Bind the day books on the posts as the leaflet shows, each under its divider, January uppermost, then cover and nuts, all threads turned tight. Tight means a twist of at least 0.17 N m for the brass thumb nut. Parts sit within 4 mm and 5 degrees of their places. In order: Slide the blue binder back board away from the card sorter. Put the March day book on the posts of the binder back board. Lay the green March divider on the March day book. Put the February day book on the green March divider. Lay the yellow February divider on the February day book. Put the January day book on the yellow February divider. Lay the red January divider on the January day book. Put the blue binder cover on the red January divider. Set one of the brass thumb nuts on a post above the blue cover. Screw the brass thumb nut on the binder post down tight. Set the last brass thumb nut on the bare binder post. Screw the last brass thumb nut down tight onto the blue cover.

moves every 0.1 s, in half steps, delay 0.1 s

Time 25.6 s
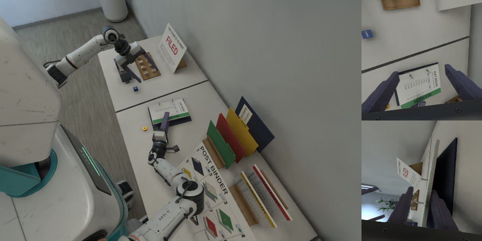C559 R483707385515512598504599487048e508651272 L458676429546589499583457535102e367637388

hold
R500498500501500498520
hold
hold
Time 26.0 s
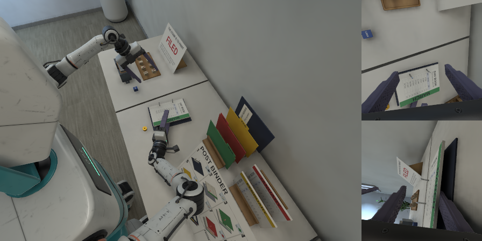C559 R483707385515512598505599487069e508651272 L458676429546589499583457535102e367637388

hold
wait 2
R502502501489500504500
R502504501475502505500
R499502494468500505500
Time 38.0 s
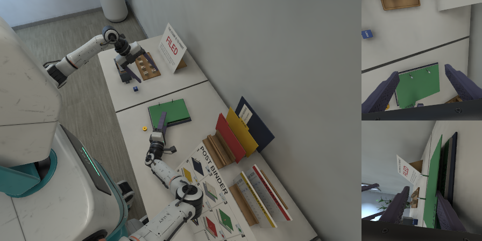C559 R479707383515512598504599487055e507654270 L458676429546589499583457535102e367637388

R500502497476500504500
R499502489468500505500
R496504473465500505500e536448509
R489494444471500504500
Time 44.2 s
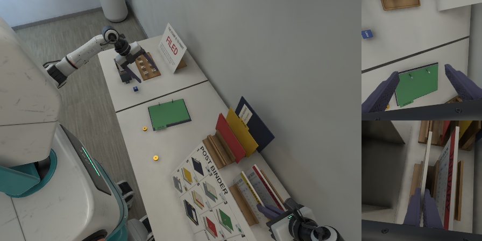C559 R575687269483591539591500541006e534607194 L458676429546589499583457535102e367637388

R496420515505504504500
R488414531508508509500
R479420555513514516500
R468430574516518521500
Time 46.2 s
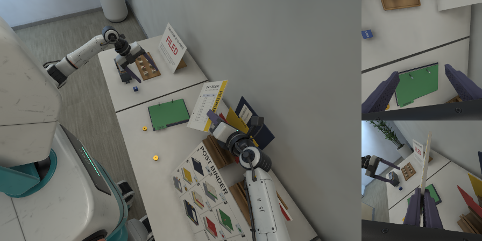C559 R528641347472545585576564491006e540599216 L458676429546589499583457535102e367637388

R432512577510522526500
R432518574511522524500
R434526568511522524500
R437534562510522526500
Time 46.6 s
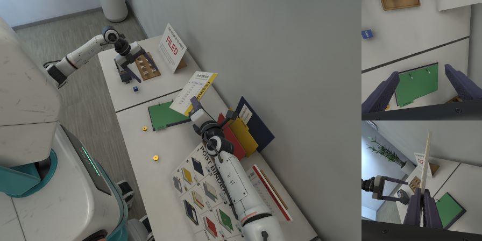C559 R513644364480534592560579484006e539594233 L458676429546589499583457535102e367637388

R438546558510522526500
R437552555510524526500
R441562547509524523500
R443570539509522523500
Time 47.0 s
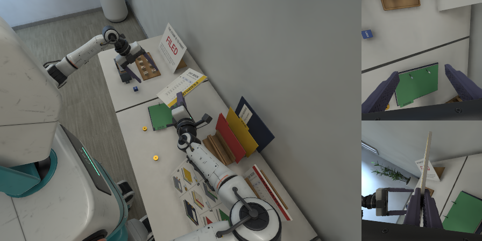C559 R499653377491524597539590482006e536599254 L458676429546589499583457535102e367637388

R446576531509520523500e465606559
R451582522509518520500e458606548
R456588513509518518500e453606536
R462594505507518516500e447602527
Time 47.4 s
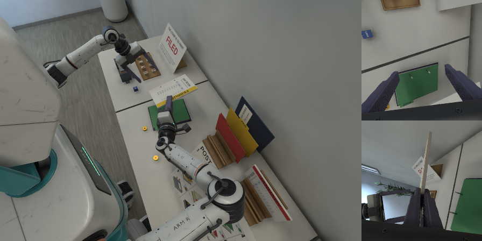C559 R487670384503517599520596483006e528621268 L458676429546589499583457535102e367637388

R469596500506514515500e446596515
R475596495506512512500e447586508
R484592492504510508500e449570505
R488578493501506506500e457556499
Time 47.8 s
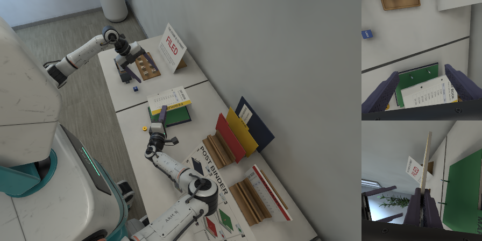C559 R480691385513513598507599486006e516642272 L458676429546589499583457535102e367637388

R494546495e477530497
hold
R500500500
hold
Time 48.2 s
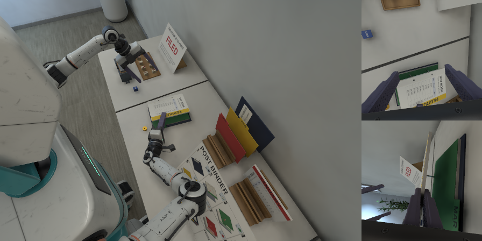C559 R479702383515513598504599486006e510650272 L458676429546589499583457535102e367637388

hold
R500504500503502500500
R500508500
R500510500501500498500
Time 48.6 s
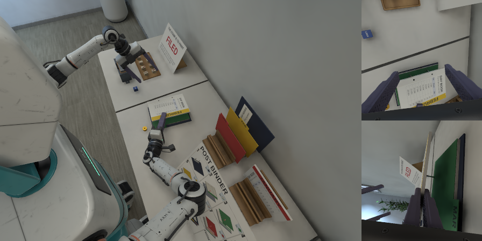C559 R479702384516512598504599487006e509650272 L458676429546589499583457535102e367637388

R500510500
R500510500
R500512500
R500516500
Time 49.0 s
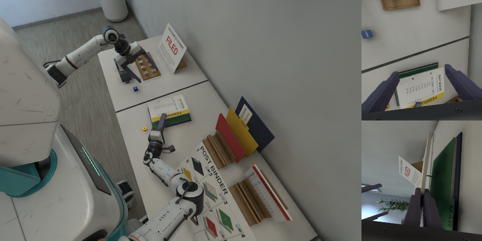C559 R479704384516512598504599487006e508652272 L458676429546589499583457535102e367637388

R500520500
hold
hold
R500502503
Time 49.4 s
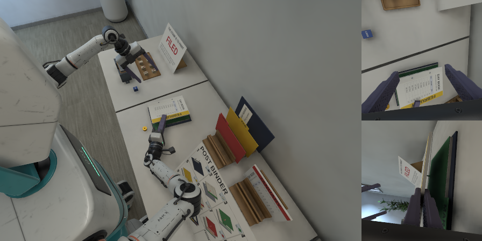C559 R479707383516511598504599488006e506654271 L458676429546589499583457535102e367637388

hold
hold
hold
R500500500500500500522
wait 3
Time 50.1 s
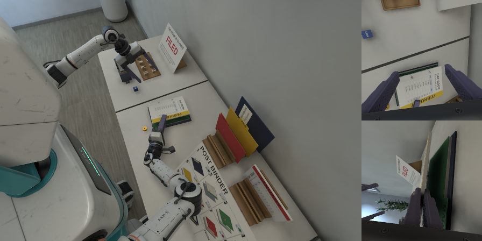C559 R479707384516513598504599486006e507653272 L458676429546589499583457535102e367637388

hold
hold
hold
hold
R500498500500500500521
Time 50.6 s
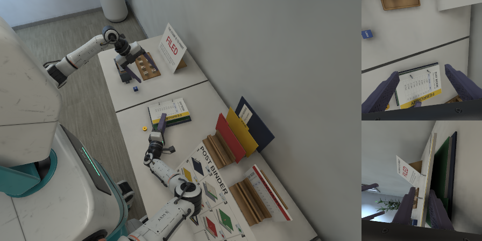C559 R479707384516513598504599486029e507653272 L458676429546589499583457535102e367637388

hold
hold
hold
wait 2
R500502500489502501500
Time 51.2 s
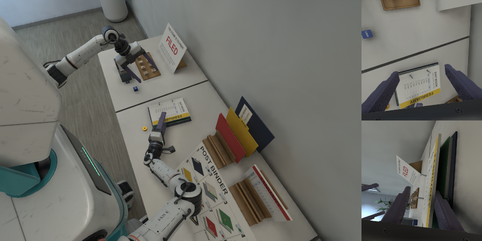C559 R479707384516513598504599486050e507653272 L458676429546589499583457535102e367637388

R501504498477502502500
R499502494469500506500e531456510
R498500483467498506500
R493486461471498504500
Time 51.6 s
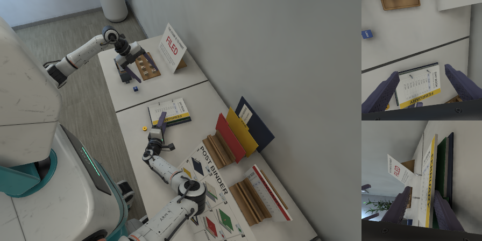C559 R479708383516527595502596472050e510648273 L458676429546589499583457535102e367637388

R493466445479496501497
R508434462492488491500e550432486
R520410491504482483496e547422487
R532404508508476478500e545414483
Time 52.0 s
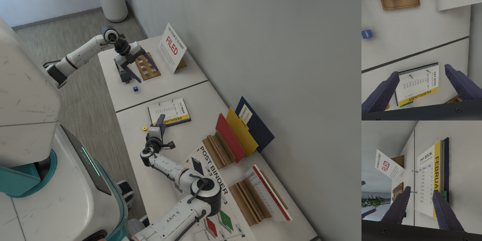C559 R479700374512541590505591458050e520635271 L458676429546589499583457535102e367637388

R538410510507474475500
R541418507506474474500
R542426506504474473497
R546434501501474473500
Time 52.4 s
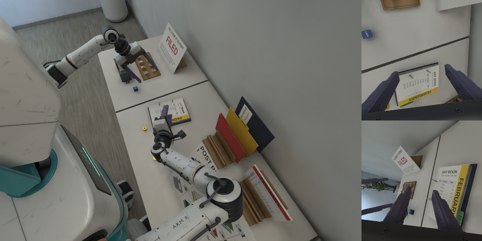C559 R486680376502535593529589465046e529617267 L458676429546589499583457535102e367637388

R548440498500476474500e522424461
R549444494500476474500e516432461
R550450492499476473497e514442457
R553456486497476472500
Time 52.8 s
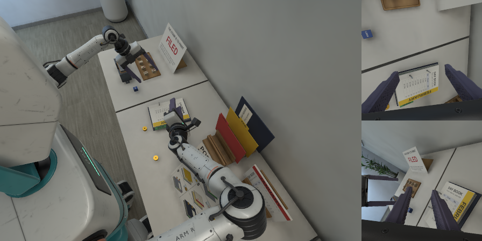C559 R496666376492535593552581474043e534601259 L458676429546589499583457535102e367637388

R552458483494476472500
R555462480494476472500
R556466479493476474500
R560472474491476472500
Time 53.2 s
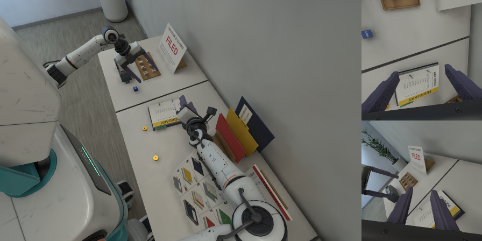C559 R508657372483541590572567483040e537593248 L458676429546589499583457535102e367637388

R561476470491476472496
R562480465491476472500
R564484462490476474495
R567488462489478473500
